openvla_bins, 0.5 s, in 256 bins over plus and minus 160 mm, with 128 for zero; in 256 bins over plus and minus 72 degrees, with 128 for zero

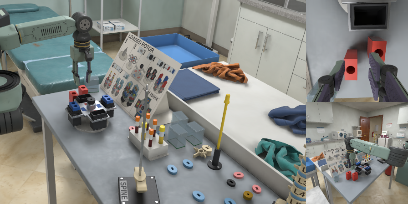R -297 -95 1500, -8 88 47, -86 18 -48, 37. Base. Camera 788, 8 -87 -48

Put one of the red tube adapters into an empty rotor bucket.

127 124 139 128 129 128 79 128 128 128
